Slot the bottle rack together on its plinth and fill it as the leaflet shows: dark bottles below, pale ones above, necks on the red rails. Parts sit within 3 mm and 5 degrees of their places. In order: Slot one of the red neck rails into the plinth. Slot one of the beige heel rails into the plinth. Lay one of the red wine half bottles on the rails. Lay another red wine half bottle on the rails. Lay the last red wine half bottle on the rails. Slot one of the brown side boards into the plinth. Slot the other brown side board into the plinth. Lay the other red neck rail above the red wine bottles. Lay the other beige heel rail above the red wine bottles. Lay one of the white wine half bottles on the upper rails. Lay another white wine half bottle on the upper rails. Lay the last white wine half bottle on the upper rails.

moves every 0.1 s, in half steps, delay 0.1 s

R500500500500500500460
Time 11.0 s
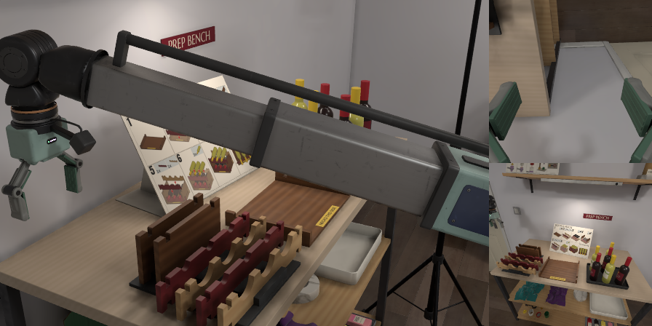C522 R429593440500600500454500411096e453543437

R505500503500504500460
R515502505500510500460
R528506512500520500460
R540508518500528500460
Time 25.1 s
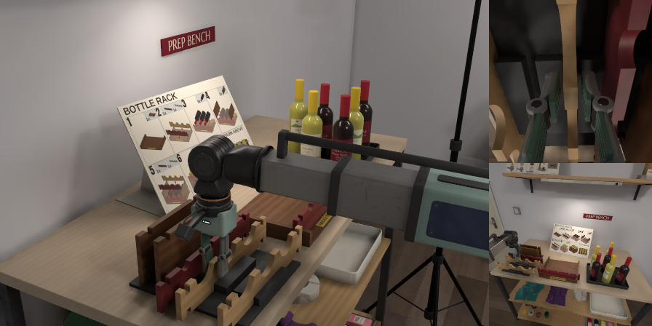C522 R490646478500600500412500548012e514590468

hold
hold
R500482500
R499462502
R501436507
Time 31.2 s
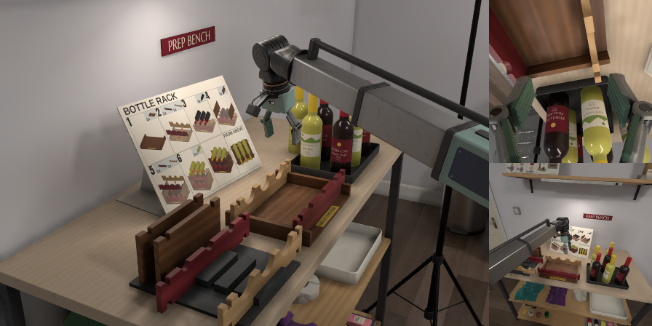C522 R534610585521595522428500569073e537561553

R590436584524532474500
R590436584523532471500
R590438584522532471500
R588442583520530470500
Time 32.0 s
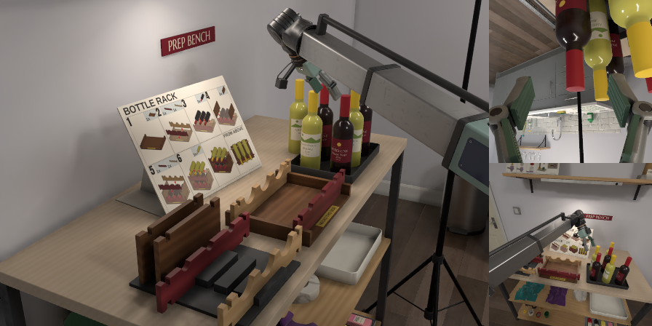C522 R563592612558577529456500590074e544554577

R541528534506512488500
R522536518504506493500
R508528506
hold
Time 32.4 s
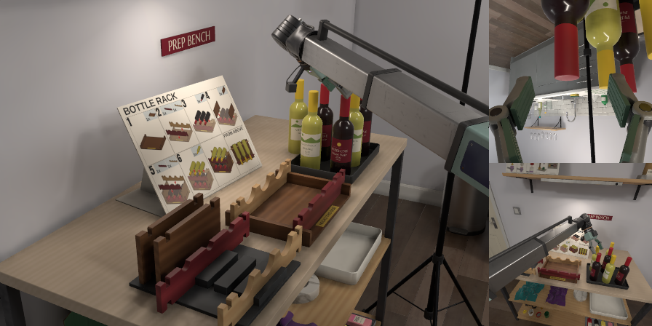C522 R570596618565571527462500593074e545560582

hold
hold
R507520499
R515544501
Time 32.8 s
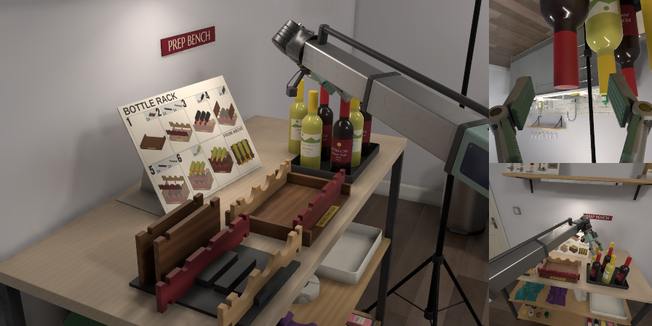C522 R570597618565571527462500593074e545562582

R521572502
R523590503
R519600503500498500500
R516598504
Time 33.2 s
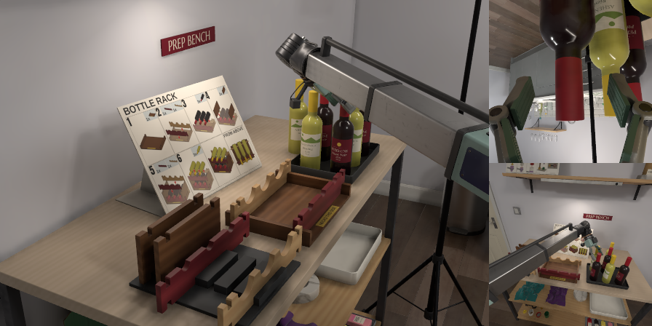C522 R574612619565571527462500592074e549574582

R510586503
R508572502500500500500
R505552503
R504538502
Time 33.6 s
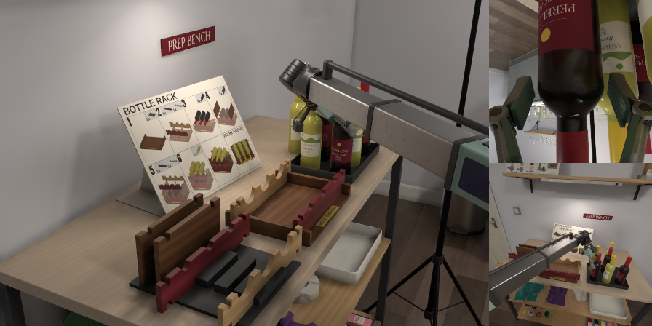C522 R576625619565571527462500592074e550587582

R502520501
hold
hold
R500500500500500500460
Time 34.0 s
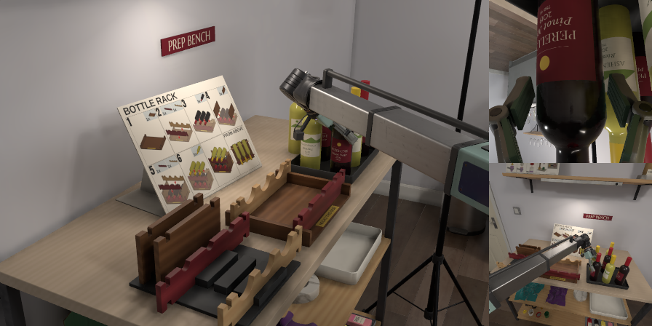C522 R576628619565571527462500592074e551589582

R500500500500500500460
R500500500500500500460
R500500500500500500460
R500500500500500500490
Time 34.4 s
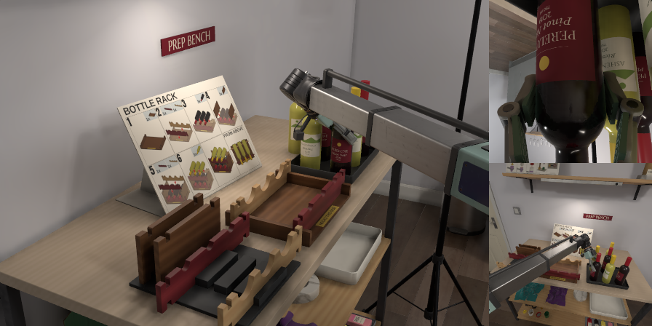C522 R576628619565571527462500592059e551589582

R500500500500500500490
R500500500500500500490
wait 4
R500482500
R500462500
R500430496
R499412488498502504500
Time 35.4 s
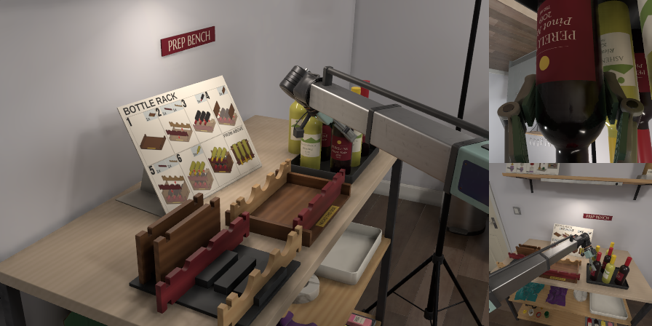C522 R576623619565571527461500592059e551584582

R489416472495510515500
R477434457491516527500
R469460446489520535500
R465482444490522538500
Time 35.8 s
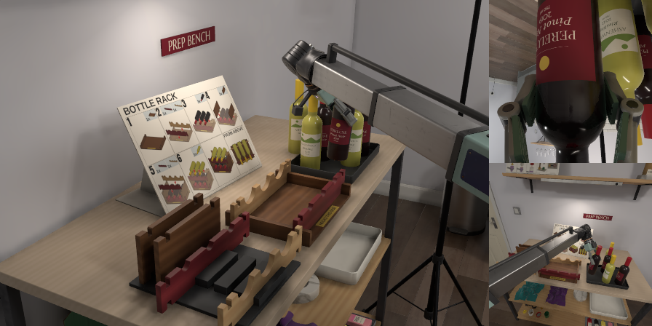C522 R573611613557580519469500595059e552569580

R464496446489524539500
R462502447491524540500
R460506446491522540500
R460506446493522541500
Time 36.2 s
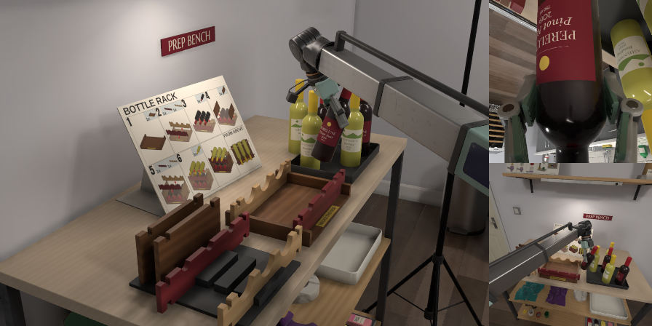C522 R566612604538592507482499598059e556563578

R462506447495522540500
R464506448497524541500
R461508449497524541500
R461508449499524542500
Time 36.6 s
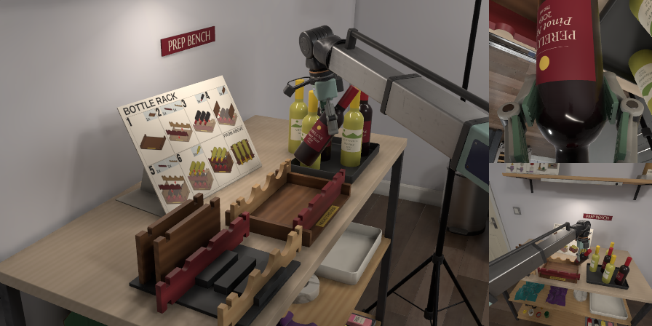C522 R559614594512599501498499600059e563562572

R461508449499522542500
R463506450502522541500
R463506450503522542500
R463506450505524543500
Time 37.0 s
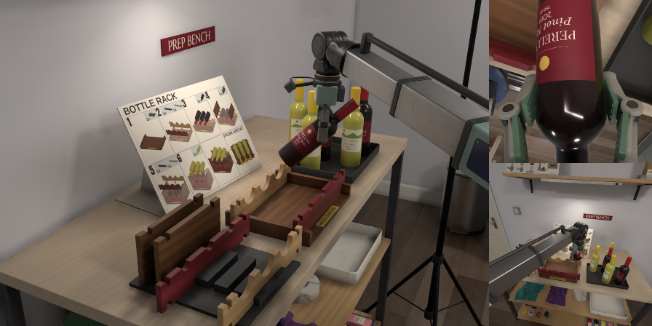C522 R553616586490599502510499599059e570564563

R463508450506522541500
R463508450508522542500
R461508449511522541500
R461508449511524541500
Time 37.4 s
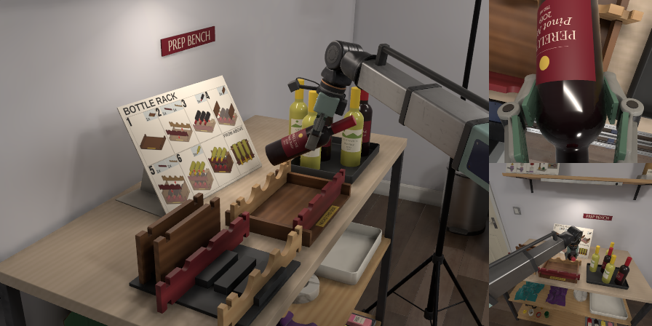C522 R546618577466594509524499597059e576569550

R463510450513522540500
R464512452513522540500
R465518453514522539500
R466526456515520537500
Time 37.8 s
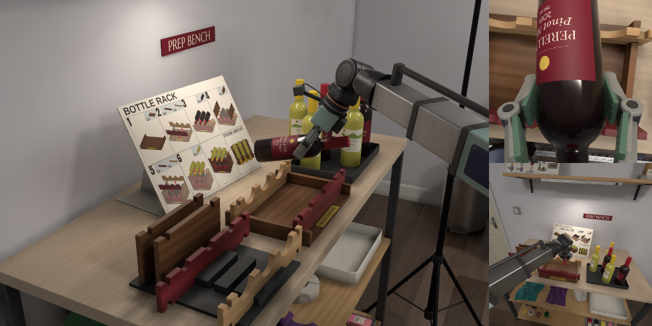C522 R539621569448582522538500593059e581577534

R472538461514518530500
R480550469511514523500
R488552480506508514500
R496546491
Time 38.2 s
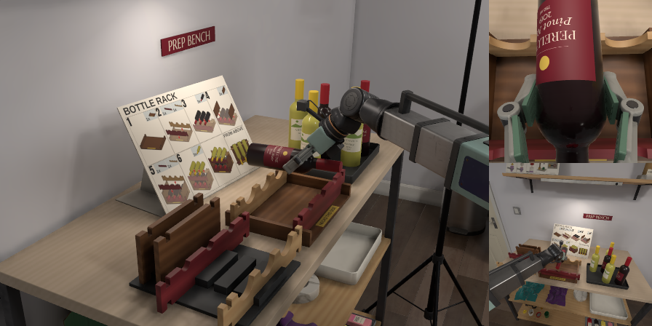C522 R535629563439572532546500589059e582589523

R501528498
R502510501502500501500
hold
hold
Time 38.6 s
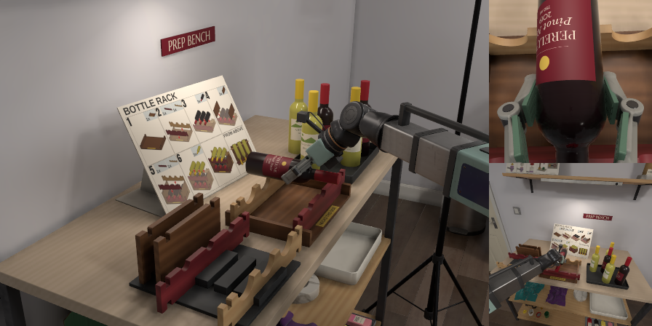C522 R535633563438572533547500588059e582593523

R501496498
hold
R501496498501500503500
R501504498503500504500
R504518497502500505500
R504530497
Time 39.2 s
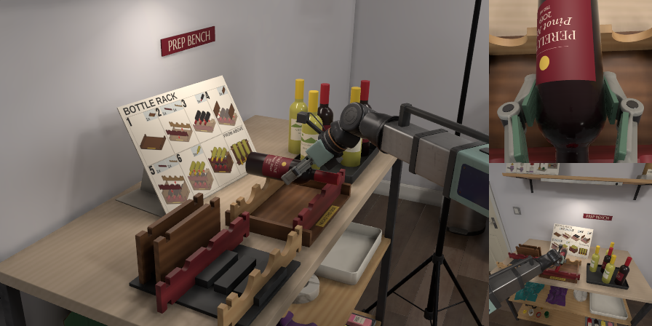C522 R535635563438571533547500588059e582595522

R504536497
R501532498
R501528498
R501518498
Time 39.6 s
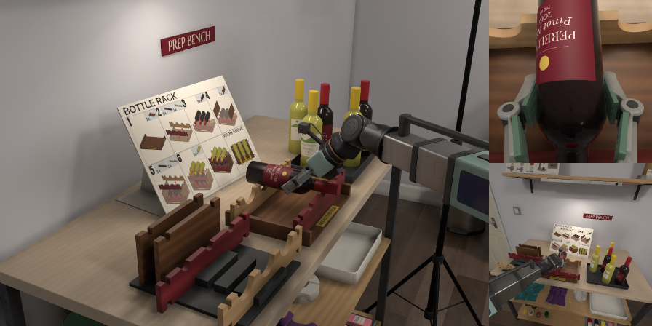C522 R535641563437570533547500588059e583600522

R503512499
R503506499
hold
hold
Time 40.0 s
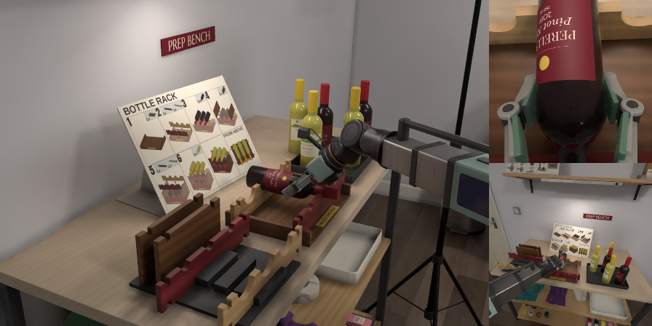C522 R535643563437570533547500589059e583602522

R500500500502500501514
hold
hold
hold
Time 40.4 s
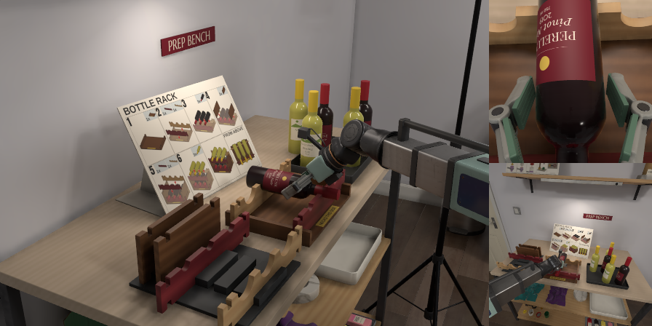C522 R535643563437570533547500589073e583602522

hold
hold
R500480500
R500456500
R500424500498498499500
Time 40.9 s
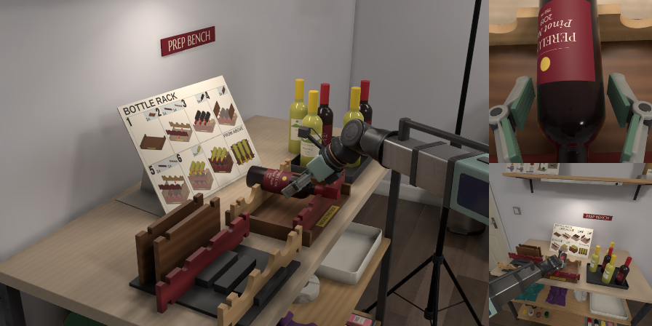C522 R535638563437570533546500589073e583600522

R502406505497494496500
R507402517496484491500
R510412530493474483500
R514432539490466479500
